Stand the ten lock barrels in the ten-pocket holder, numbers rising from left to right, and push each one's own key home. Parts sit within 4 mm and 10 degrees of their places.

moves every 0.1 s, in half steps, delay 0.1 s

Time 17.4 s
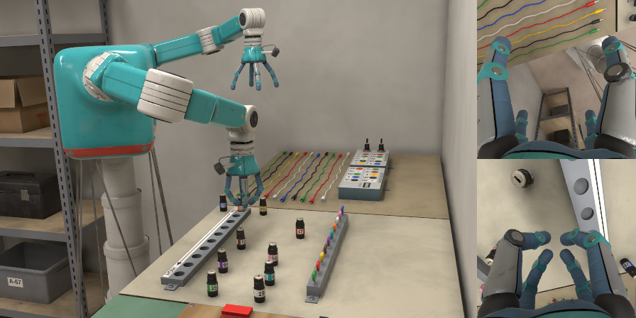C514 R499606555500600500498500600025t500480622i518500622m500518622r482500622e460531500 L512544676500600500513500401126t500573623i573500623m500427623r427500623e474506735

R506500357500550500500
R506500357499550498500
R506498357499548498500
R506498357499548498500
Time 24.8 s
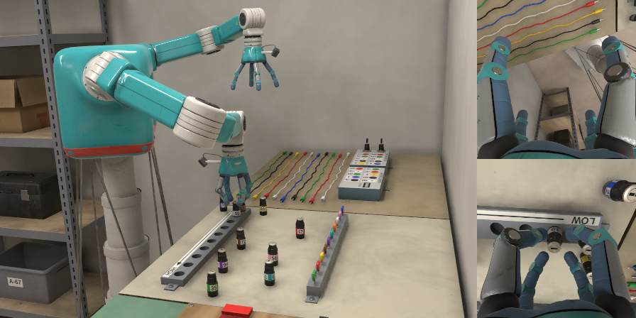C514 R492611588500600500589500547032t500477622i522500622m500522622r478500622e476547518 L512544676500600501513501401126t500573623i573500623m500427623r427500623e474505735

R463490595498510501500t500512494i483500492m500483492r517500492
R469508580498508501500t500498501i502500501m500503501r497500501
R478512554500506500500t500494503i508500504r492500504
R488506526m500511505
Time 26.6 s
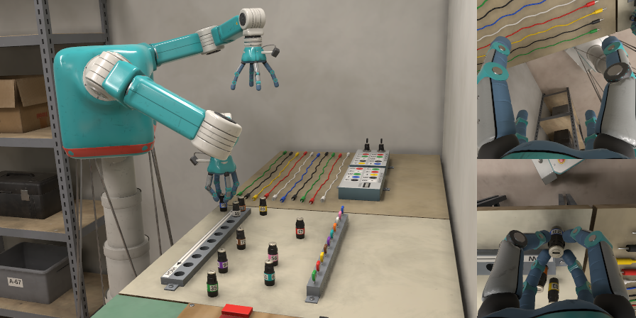C514 R483619609499600500592501540024t500482623i519500623m500519623r481500623e483558536 L512544676500600500513500401126t500573623i573500623m500427623r427500623e474505735

Rt500510495i486500493m500486493r514500493
Rt500512494i483500491m500482491r518500491
Rt500513493i482500490m500481490r519500490
R499492498t500514493i480500490m500480489r520500489
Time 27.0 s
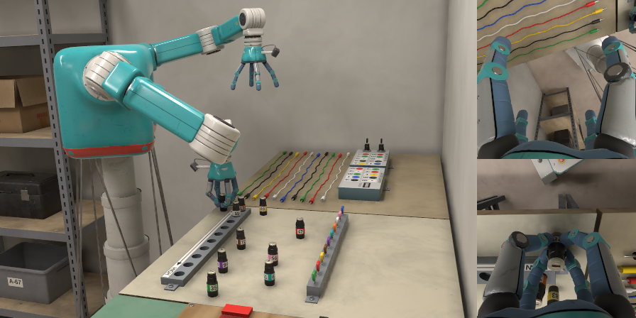C514 R483622609499600500592500540017t500485622i515500622m500515622r485500622e482560537 L512544676500600500513500401126t500573623i573500623m500427623r427500623e474505735

R499468498t500513493i481500490r519500489
R500440497i482500490m500481489
R504410478t500512493i483500490m500482490r518500490
R507398449
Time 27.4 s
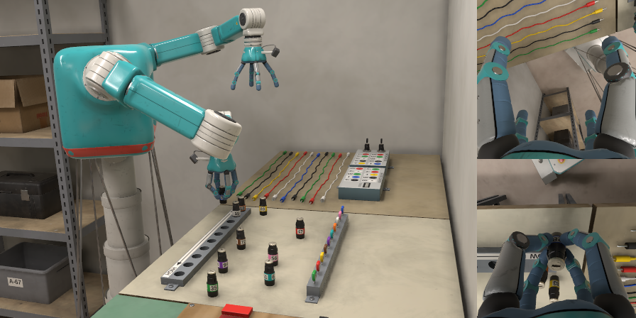C514 R483614609499600500592500540017t500485622i515500622m500515622r485500622e483557536 L512544676500600500513500401126t500573623i573500623m500427623r427500623e474505735

R514426409500498500500t500511494i484500491m500483491r517500491
R516472378500496500500
R516514372500496500500e429448390
R515540386500496500500e430464415
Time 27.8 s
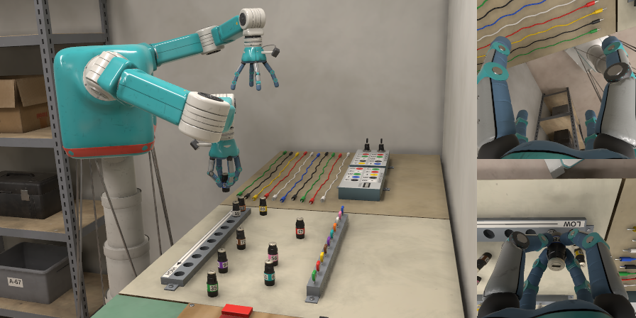C514 R487602588500600500591500541017t500485622i515500622m500515622r485500622e478545518 L512544676500600500513500401126t500573623i573500623m500427623r427500623e474505735

R511554430
R503558473
R499538496
hold
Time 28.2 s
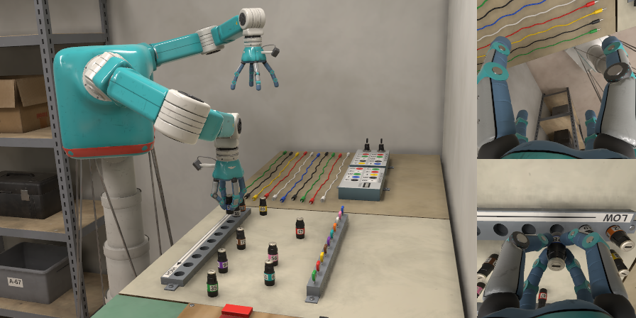C514 R489614575500600500590500543017t500485622i515500622m500515622r485500622e467542507 L512544676500600500513500401126t500573623i573500623m500427623r427500623e474505735

hold
hold
R498498501
R498500501500498500500
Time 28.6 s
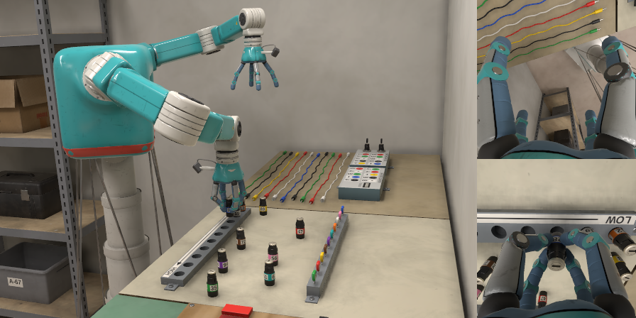C514 R489615575500600500590500543017t500485622i515500622m500515622r485500622e467543507 L512544676500600500513500401126t500573623i573500623m500427623r427500623e474505735

R498508501500488500500
R501518502500480500500
R501522502500484500500
R498520501
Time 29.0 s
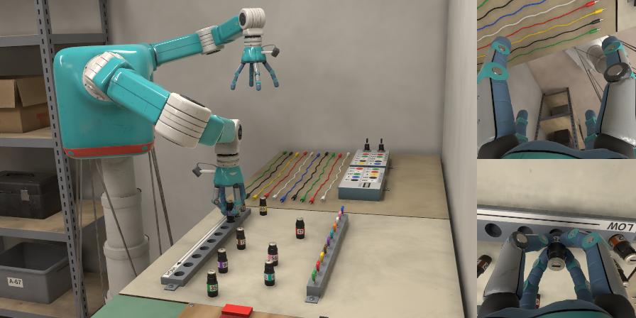C514 R489618575500600500586500551017t500485622i515500622m500515622r485500622e468544508 L512544676500600500513500401126t500573623i573500623m500427623r427500623e474505735

R497516500
R500516500
R500508500
hold
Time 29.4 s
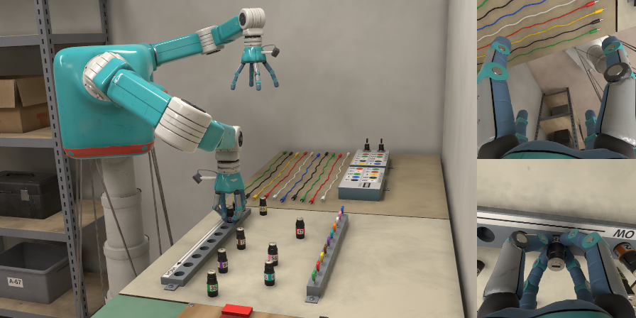C514 R489621575500600500585500552017t500485622i515500622m500515622r485500622e467547509 L512544676500600500513500401126t500573623i573500623m500427623r427500623e474505735

hold
Rt500509496i487500494m500487494r513500494
Rt500503499i496500498m500495498r505500498
R498498501t500499500i501500500m500501500r499500500
Rt500498500i502500500m500502500r498500500
Rt500497500i503500500m500503500r497500500
Rt500496500i504500500m500504500r496500500
R497492500t500492500i507500500m500508500r492500500
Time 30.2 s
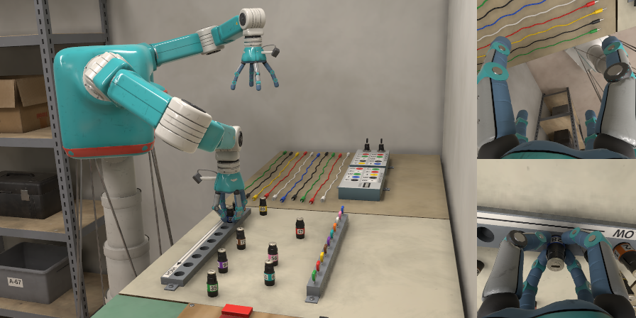C514 R489621575500600500585500552023t500481623i518500622m500518622r482500622e467547509 L512544676500600500513500401126t500573623i573500623m500427623r427500623e474505735

R499480498i507500501m500507501
R500458500r495500501
R499440493t500500501i501500501m500501501r499500501
R493432458500506500500t500506498i491500497m500491497r509500497
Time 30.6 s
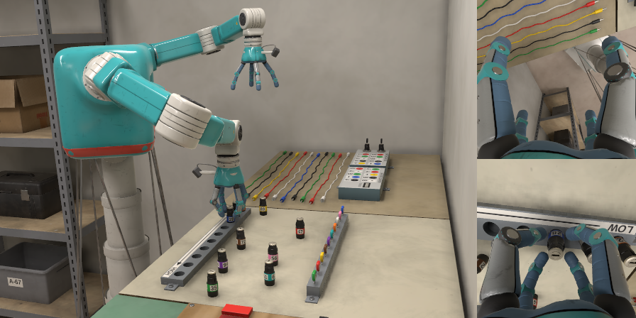C514 R489616575500600500585500552037t500474623i525500623m500525623r475500623e468545508 L512544676500600500513500401126t500573623i573500623m500427623r427500623e474505735

R489438417500514500500t500502500i497500500m500497500r503500500
R486462383500518500500t500506498i492500497m500491497r509500497
R484486366500520500500t500512495i483500492m500482491r518500492
R483498358500520500500t500501500i498500500m500498499r502500499
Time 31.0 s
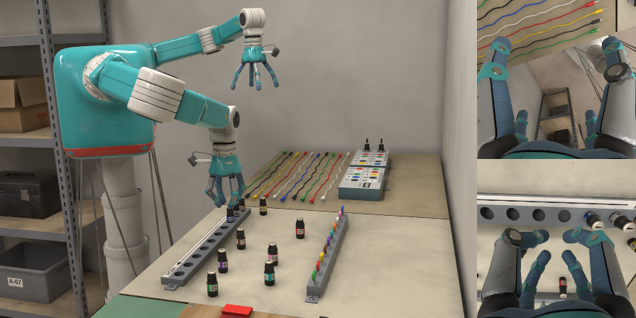C514 R487606556500600500590500543024t500480621i518500621m500517621r483500621e457530497 L512544676500600500513500401126t500573623i573500623m500427623r427500623e474505735

R485500357500520500500t500495503i508500504m500509504r492500504
R485500357500520500500r488500505
R485500357500522500500
R485498357500522500500
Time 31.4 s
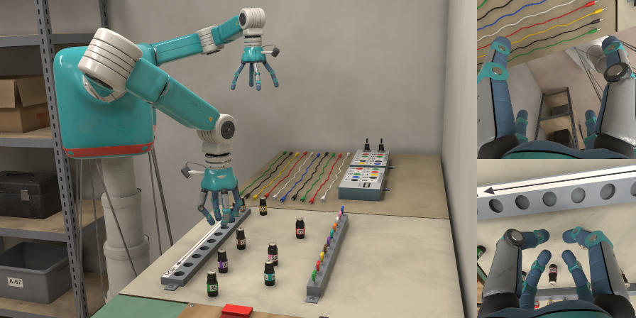C514 R484606525500600500596500529029t500478623i520500623m500521623r480500623e438512491 L512544676500600500513500401126t500573623i573500623m500427623r427500623e474505735

R485498357500520500500m500501500
R485500357499520498500
R487502366499520498500
R488506394498516501500
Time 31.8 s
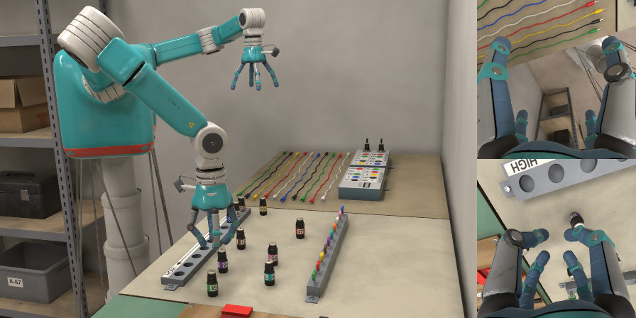C514 R481607495500600500599500514031t500478623i522500623m500522623r478500623e430502491 L512544676500600500513500401126t500573623i573500623m500427623r427500623e474505735

R491512428500510500500
R494510466
hold
hold
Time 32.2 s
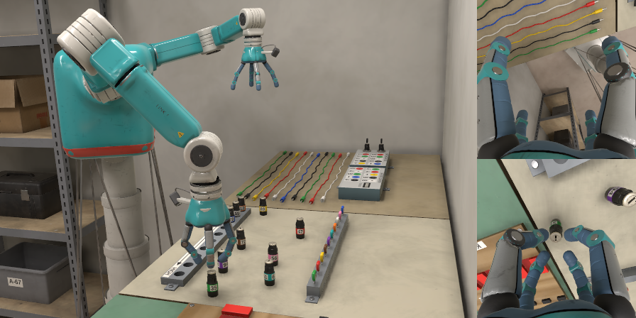C514 R480609482500600501600500508031t500478623i522500623m500522623r478500623e430503491 L512544676500600500513500401126t500573623i573500623m500427623r427500623e474505735

R498498501
hold
hold
R500524497
R502550496t500505500i496500500m500496500r504500500
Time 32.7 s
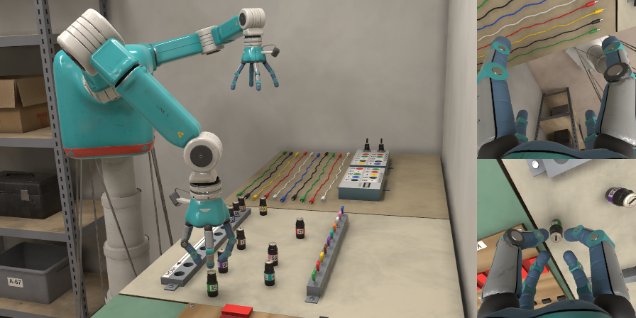C514 R480610482500600500600500508031t500478623i522500623m500522623r478500623e430503491 L512544676500600500513500401126t500573623i573500623m500427623r427500623e474505735

R502564496i495500500m500495500
R500558497t500505500i495500500m500495500r505500500
R498534501t500503499i496500499m500496499r503500499
R498510501t500509496i488500494m500488494r512500495
